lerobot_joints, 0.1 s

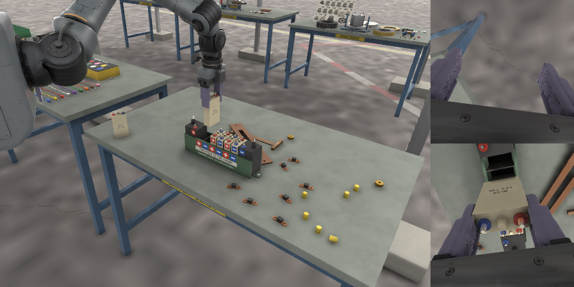R joints 132 30 87 110 59 26 -86, 110 -675 225, 1 0 -100, 46 -89 0, 58. L joints 45 -20 -23 66 6 -115 24, 578 -52 148, 0 0 -100, 0 100 0, 94. Torso joints 394. Base. Camera -808 -280 660, 78 -35 -52, -40 -91 1
{"right_j1.pos": 131.7, "right_j2.pos": 29.7, "right_j3.pos": 86.8, "right_j4.pos": 110.3, "right_j5.pos": 58.9, "right_j6.pos": 26.2, "right_j7.pos": -86.0, "right_grip.pos": 61, "left_j1.pos": 44.9, "left_j2.pos": -20.4, "left_j3.pos": -22.9, "left_j4.pos": 66.1, "left_j5.pos": 6.4, "left_j6.pos": -114.6, "left_j7.pos": 24.3, "left_grip.pos": 100, "t1.pos": 394.3, "forward.pos": 0.0, "left.pos": 0.0, "turn_left.pos": 0.0}

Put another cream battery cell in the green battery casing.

{"right_j1.pos": 129.3, "right_j2.pos": 31.9, "right_j3.pos": 90.4, "right_j4.pos": 110.4, "right_j5.pos": 57.3, "right_j6.pos": 22.8, "right_j7.pos": -86.5, "right_grip.pos": 51, "left_j1.pos": 44.9, "left_j2.pos": -20.4, "left_j3.pos": -22.9, "left_j4.pos": 66.1, "left_j5.pos": 6.4, "left_j6.pos": -114.6, "left_j7.pos": 24.3, "left_grip.pos": 100, "t1.pos": 394.3, "forward.pos": 0.1, "left.pos": -0.1, "turn_left.pos": 0.0}
